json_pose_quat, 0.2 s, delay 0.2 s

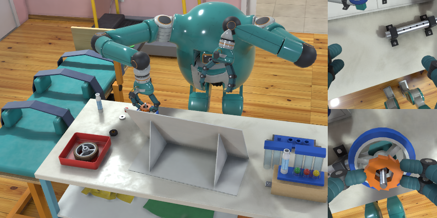R 503 -230 93, -2 -1 -100, -38 -92 2, 39, tips 0 -28 129, 12 28 130, -12 29 131. L 455 55 203, 44 -21 -87, -42 -91 1, 108, tips 0 63 145, 12 -62 147, -12 -62 146. Base. Camera 1863 209 1128, -78 -21 -59, -20 98 -8
{"right": {"position": [0.503, -0.230, 0.093], "rotation": [0.009, 0.981, -0.195, -0.010], "gripper": 0.039, "thumb": [0.000, -0.028, 0.129], "index": [0.012, 0.028, 0.130], "middle": [-0.012, 0.029, 0.131]}, "left": {"position": [0.455, 0.055, 0.203], "rotation": [0.059, 0.945, -0.206, 0.247], "gripper": 0.108, "thumb": [0.000, 0.063, 0.145], "index": [0.012, -0.062, 0.147], "middle": [-0.012, -0.062, 0.146]}, "base": [0.000, 0.000, 0.000]}

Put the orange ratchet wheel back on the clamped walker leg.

{"right": {"position": [0.504, -0.231, 0.086], "rotation": [-0.011, 0.980, -0.192, -0.055], "gripper": 0.024, "thumb": [0.000, -0.019, 0.126], "index": [0.012, 0.021, 0.128], "middle": [-0.012, 0.021, 0.128]}, "left": {"position": [0.456, 0.055, 0.202], "index": [0.012, -0.062, 0.146]}}
